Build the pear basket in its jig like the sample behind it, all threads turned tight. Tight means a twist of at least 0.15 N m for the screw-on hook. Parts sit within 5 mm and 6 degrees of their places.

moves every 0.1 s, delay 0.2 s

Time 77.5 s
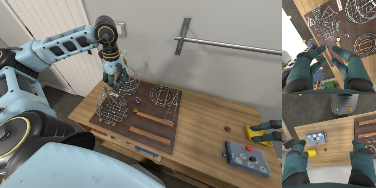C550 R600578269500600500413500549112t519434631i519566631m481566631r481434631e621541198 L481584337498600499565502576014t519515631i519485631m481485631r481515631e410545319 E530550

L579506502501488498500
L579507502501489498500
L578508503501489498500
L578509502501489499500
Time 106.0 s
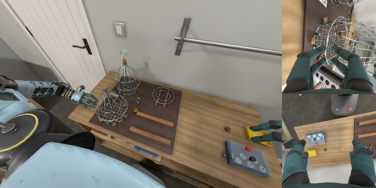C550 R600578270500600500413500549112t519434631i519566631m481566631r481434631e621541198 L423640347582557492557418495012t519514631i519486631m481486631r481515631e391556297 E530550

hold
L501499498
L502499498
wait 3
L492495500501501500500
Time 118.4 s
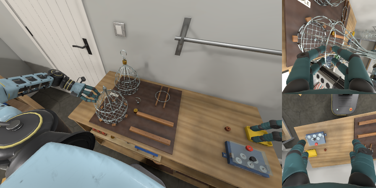C550 R600577270500600500413500549112t519434631i519566631m481566631r481434631e621541198 L432622346578562491562422494013t519515631i519485631m481485631r481515631e385551283 E530550

L498500499r500499500
L497501499
L495502499
L494502499
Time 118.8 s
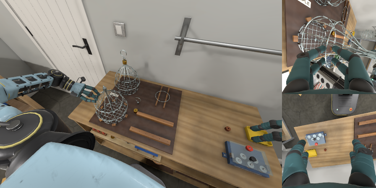C550 R600577270500600500413500549112t519434631i519566631m481566631r481434631e621541198 L431622346578562491562422494013t519515631i519485631m481485631r481515631e385551283 E530550

L493502500
L493501500
L493500500
L495500499
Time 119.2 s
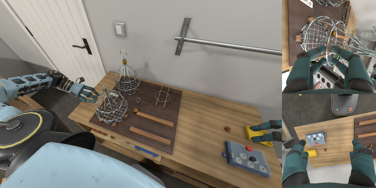C550 R600577270500600500413500549112t519434631i519566631m481566631r481434631e621541198 L429623346578562492562422494013t519515631i519485631m481486631r481514631e385551284 E530550

hold
hold
L500499499
hold
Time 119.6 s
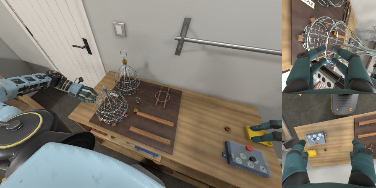C550 R600577270500600500413500549112t519434631i519566631m481566631r481434631e621541198 L428623346578562491562422494013t519515631i519485631m481486631r481514631e385551284 E530550

hold
hold
hold
L501499498
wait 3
L492495500500501500500
L486487502501502501500
L489468505502506507500e498498494
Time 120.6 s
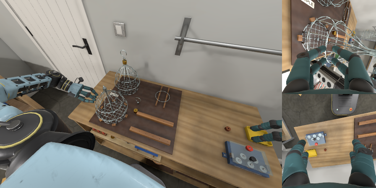C550 R600577270500600500413500549112t519434631i519566631m481566631r481434631e621541198 L428623346578562491562422494013t519515631i519485631m481486631r481514631e385551284 E530550

L500449507504509515500e496495491
L516432506505512523500
L530424503506512527500t500506500i500494500m500493500r500507500
L545427496506509527500t500507501i500493500
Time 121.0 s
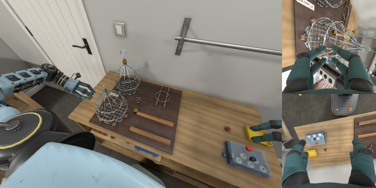C550 R601577270500600500413500549112t519434631i519566631m481566631r481434631e621541198 L425612348571570488568428487013t519515631i519485631m481486631r481514631e384550281 E530550

L557435490506505525500
L569449489504496521500
L578464492503488518500t500501500
L582485501500476514500
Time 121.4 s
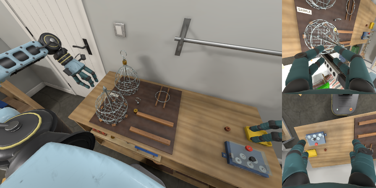C550 R600578270500600500413500549112t519434631i519566631m481566631r481434631e621541198 L439589347544589488586454476026t519521631i519479631m481479631r481521631e385547285 E530550

L583503510499467510500
L581521517498463506500
L578533519498463504500
L574544519498465504500
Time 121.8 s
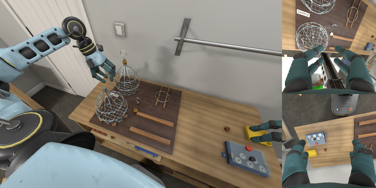C550 R600578270500600500413500549112t519434631i519566631m481566631r481434631e621541198 L469585350529596500596471507027t519522631i519478631m481479631r481521631e394549303 E530550

L571550518498467504500
L569554517499470504500e559520543
L568556516499472503500e563519537
L567557517500473503500
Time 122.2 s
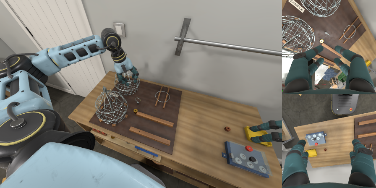C550 R600578269500600500413500549112t519434631i519566631m481566631r481434631e621541198 L493601357522597507587477543027t519522631i519478631m481479631r481521631e412555320 E530550

L566558517500473503500
L564560517500473504500
L560562516499474504500
L550565514500479503500
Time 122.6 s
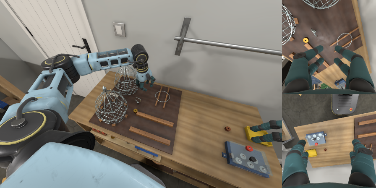C550 R600578269500600500413500549112t519434631i519566631m481566631r481434631e620541198 L515619364515598511570482569027t519522631i519478631m481479631r481521631e435562330 E530550

L537566512500485502500
L522558509
L510544506
L502526503
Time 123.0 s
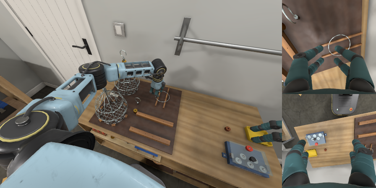C550 R600578269500600500413500549112t519434631i519566631m481566631r481434631e620541198 L529638368509599512556485581027t519522631i519478631m481479631r481521631e456571329 E530550

hold
hold
hold
hold
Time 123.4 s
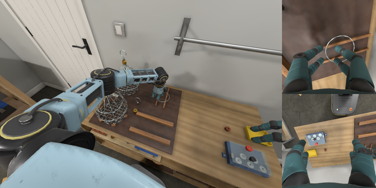C550 R600578269500600500413500549112t519434631i519566631m481566631r481434631e620541198 L531647369509599513555485582027t519522631i519478631m481479631r481521631e460573328 E530550

hold
hold
L498500500
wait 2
L498500499
